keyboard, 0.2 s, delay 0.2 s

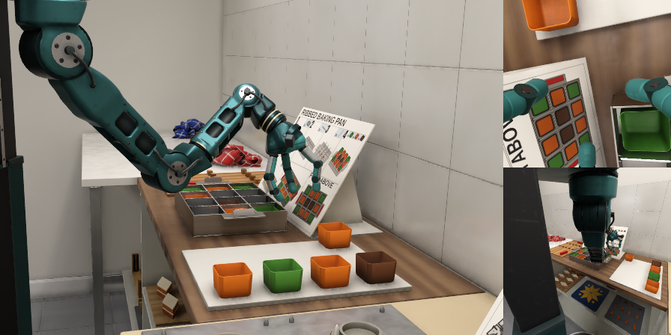R 111 316 1317, 26 96 -11, -87 28 40, 82, tips 0 -49 152, 42 24 152, -43 25 152. Base. Camera 424, 0 20 98, 100 -2 0

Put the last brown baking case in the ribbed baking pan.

> d23 r1 s54 e8
